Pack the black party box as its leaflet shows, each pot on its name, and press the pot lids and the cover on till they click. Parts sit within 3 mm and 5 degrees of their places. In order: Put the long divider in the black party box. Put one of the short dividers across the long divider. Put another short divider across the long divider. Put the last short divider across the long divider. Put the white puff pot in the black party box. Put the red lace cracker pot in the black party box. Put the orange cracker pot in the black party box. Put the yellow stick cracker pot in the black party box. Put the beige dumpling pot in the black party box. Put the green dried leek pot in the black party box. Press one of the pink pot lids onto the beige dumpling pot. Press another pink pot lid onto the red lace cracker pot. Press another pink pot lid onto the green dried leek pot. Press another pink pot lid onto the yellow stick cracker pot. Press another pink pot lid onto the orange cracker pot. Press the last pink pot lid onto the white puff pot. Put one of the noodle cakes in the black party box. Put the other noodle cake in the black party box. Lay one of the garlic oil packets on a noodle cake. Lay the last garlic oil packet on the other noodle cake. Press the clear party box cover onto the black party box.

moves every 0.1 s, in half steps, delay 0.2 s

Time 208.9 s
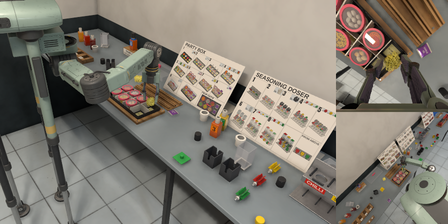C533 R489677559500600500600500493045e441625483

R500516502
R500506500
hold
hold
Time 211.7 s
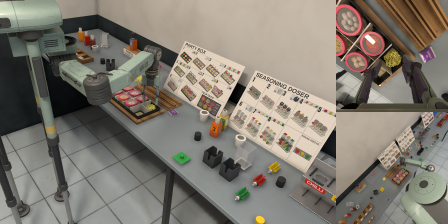C533 R489679562500600500600500493052e443626484

R473498604500502500500
R473500604500504500500
R472500606
R472500606502504500500
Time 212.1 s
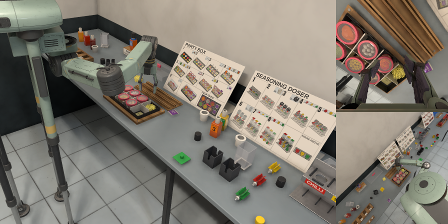C533 R484675581500600500600500492061e455622496

R471502604
R472502606502504500500
R472500606
R472500606500504500500
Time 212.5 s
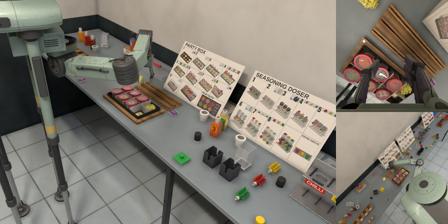C533 R478675603500600500599500489061e466619514

R470500606
R473502604502504500500
R475500598
R478500584
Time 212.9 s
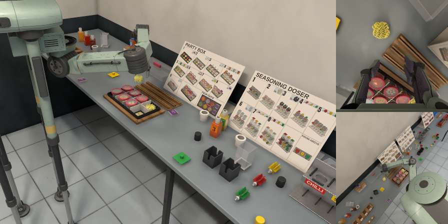C533 R472675625500600499599500486061e474616535

R482500565
R488500547
R494500524
hold
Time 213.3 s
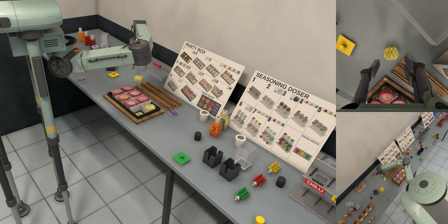C533 R467675643500600499599500485061e476616553

R500500500
R500500500500502500500
hold
hold
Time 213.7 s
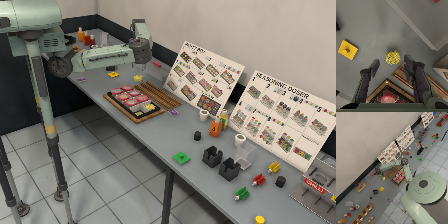C533 R466675646500600500599500485061e476615556

R503520492e503516490
R505540484e505528484
R505554484
R503550492
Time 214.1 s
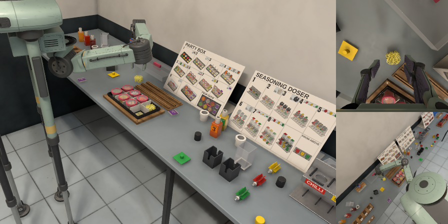C533 R466677645500600500599500484061e476616555

R498542496
R500528498
R500514500
hold
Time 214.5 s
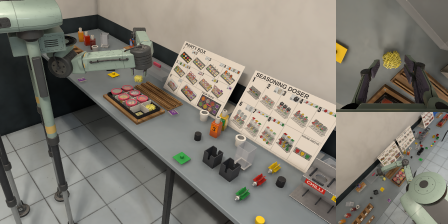C533 R467687643500600500599500484061e477622553

R500500500
hold
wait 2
R500500500500498500481
hold
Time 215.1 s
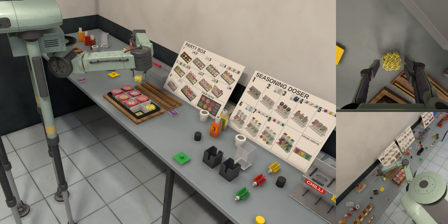C533 R467689643500600500599500484061e478623553

hold
hold
hold
hold
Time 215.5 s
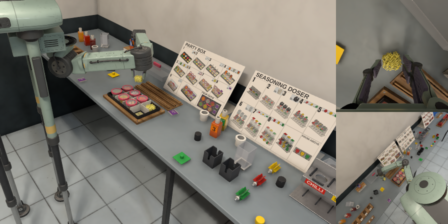C533 R467689643500600500599500485053e478623553

hold
hold
hold
hold
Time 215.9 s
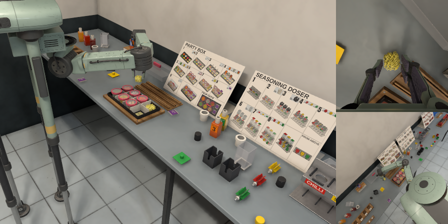C533 R467689643500600500599500485046e478623553

R500478500
R500450500500502500500
R500422496500504498500
R501410484500508500500
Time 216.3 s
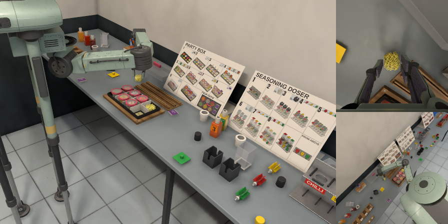C533 R467686643500600500599500485045e477622553

R504426450500520500500
R510454417500530500500
R511480401500538500500
R509492404500538502500
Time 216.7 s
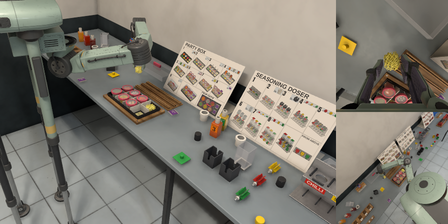C533 R468670636501600500597499475045e475614549

R508498410500538502500
R508500414498540502500
R507500418498540500500
R507500420498540500500
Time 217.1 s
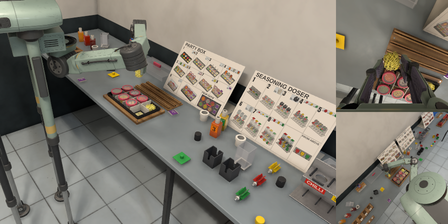C533 R470668617500600501586500450045e471611528

R507500420500540500500e460502426
R507498422500538502500
R507498424500538502500
R509498422498540500500
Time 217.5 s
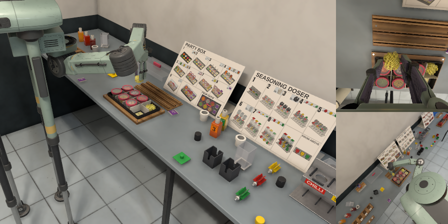C533 R471668600501600501569500427045e463610512

R507500424498538500500
R507500422498538502500
R507500422500538502500
R509498421500538500500
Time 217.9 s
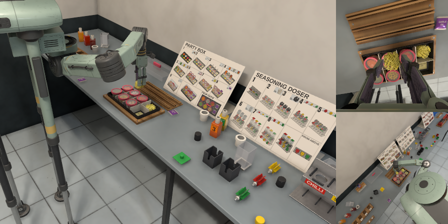C533 R473668584500600500546500411045e452610498

R508500414498538500500
R508504410498538500500
R508512408500538500500
R510518411500534500500
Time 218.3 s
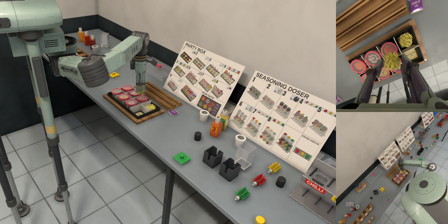C533 R474668567500600500520500402045e439610486

R506522430498526500500
R504526452498518500500
R502522476498510500500
R501514490500506500500
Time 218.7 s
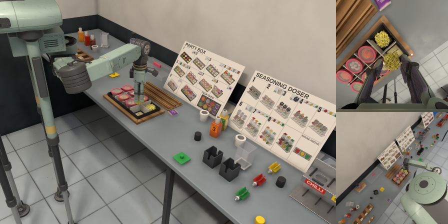C533 R476672550500600500497500400045e425612476

R500508496
hold
hold
hold
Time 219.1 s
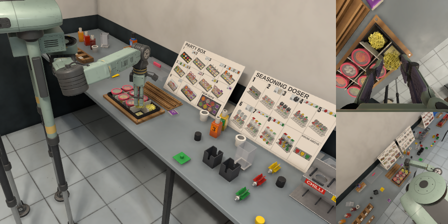C533 R476674548500600500493500400045e423614475

R500514502e506512501
R500528500
R500538500
R500536500498500500500
R500526500
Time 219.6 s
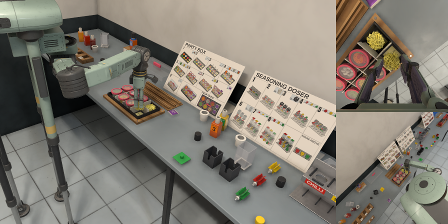C533 R476678548500600500494500400045e423616475

R500516500
R500506500
hold
hold
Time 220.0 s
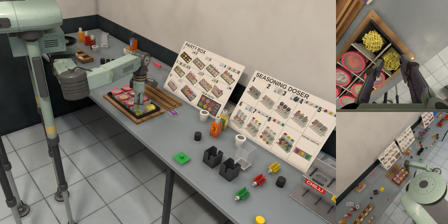C533 R476683548500600499494499400045e424618475

R500502500
R500506500
R500510500
R500510500
R500510500
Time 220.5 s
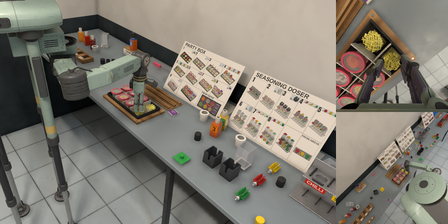C533 R476684548500600499494499400045e424618475

R500510500
R500508500
hold
hold
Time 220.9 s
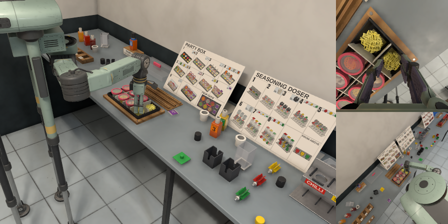C533 R476686548500600499494499400045e425619474

hold
R500500500502500500508
hold
hold
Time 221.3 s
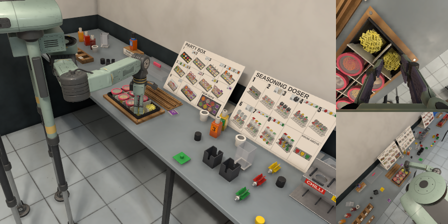C533 R476686548500600500494500400045e425620474

hold
hold
hold
R500478500
R498456504
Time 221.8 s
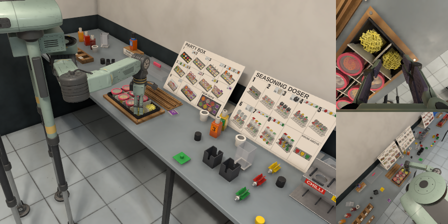C533 R476686548500600500494500400053e424620474

R488442527500496500500
R475446554500492502500
R465460581500488502500
R459478595500488500500
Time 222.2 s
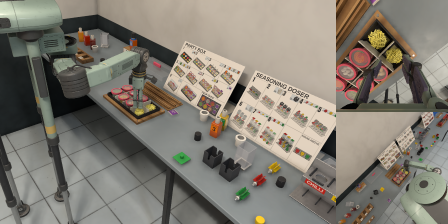C533 R475677552500600500495500400053e424616475

R455492600500486500500
R455496600500484500500e577484559
R455496602500484500500
R455496602502484502500
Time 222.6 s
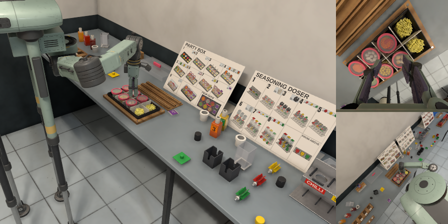C533 R466673571500600500505500400053e436610484

R455498600502482502500
R453496602502480500500
R449496600502482500500e571502599
R443496599502482500500e575524607
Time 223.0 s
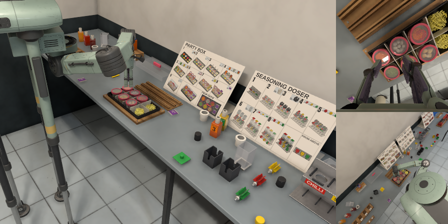C533 R456672592500600499517499402053e453605500

R439498593502480500500e560514610
R434498590502480500500e544494614
R427500580500482500500e530484611
R417500569500482502500e528504613
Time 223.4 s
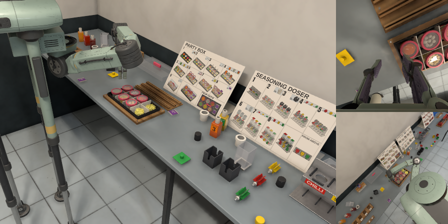C533 R444672613500600500531500405053e467606523

R405502556502480502500e526522611
R398504543502482500500e517516606
R395508533502482500500
R391508526502484500500
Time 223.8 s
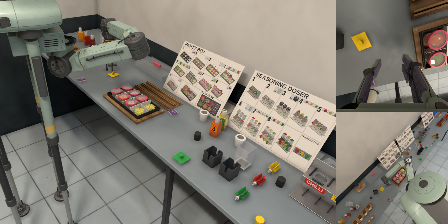C533 R426672626500600499544500410053e473606547

R390508520500484502500e490504612
R392508516500486502500e488522615
R396510515502486502500e476516612
R405508512502488500500e467498599
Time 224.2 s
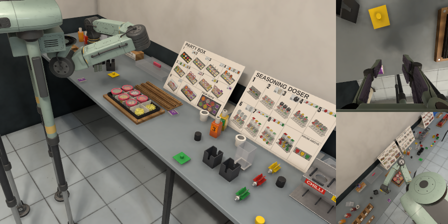C533 R403673631500600499554499416053e472605570

R423506507500492500500e467490577
R447504505500494502500
R470504503
R484502503
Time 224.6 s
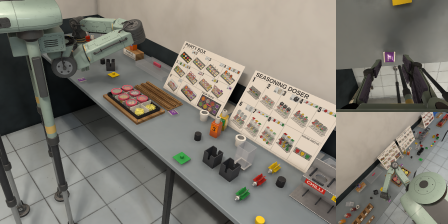C533 R385675633501600500560499420053e466606591

R494500501
hold
hold
hold
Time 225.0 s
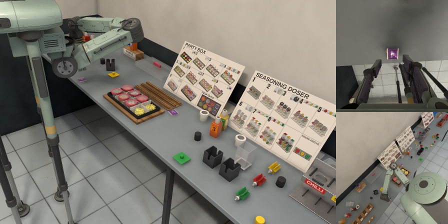C533 R382675634500600500561500420053e463605595

R500518500
R502536500
R502552498
R504560496
R502558496
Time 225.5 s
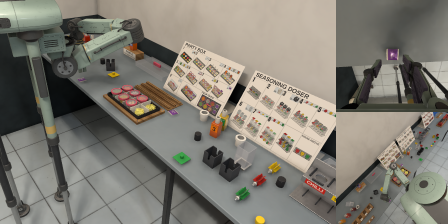C533 R382679634500600500561500420053e464607596

R500548498
R500536500
R500526500
R500514500
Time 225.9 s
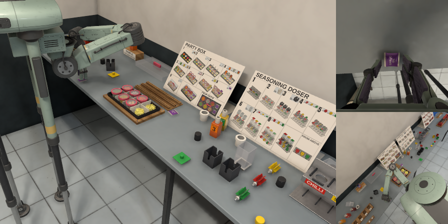C533 R382690633500600500561500420053e464611598

hold
hold
hold
R500498500500500500484
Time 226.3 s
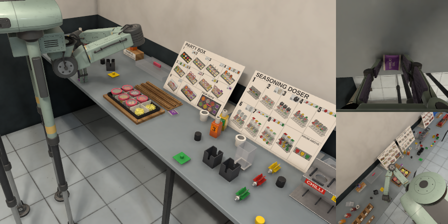C533 R382694633500600500561500420053e464613599

hold
hold
hold
hold
hold
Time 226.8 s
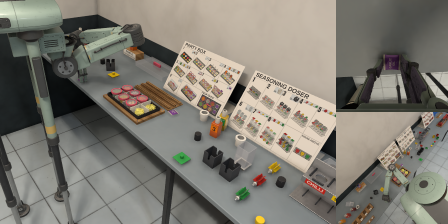C533 R382694633500600500561500420043e464612599

hold
R500502500500500500496
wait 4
R500478500
R500454500
R504426500500502498500e502470480
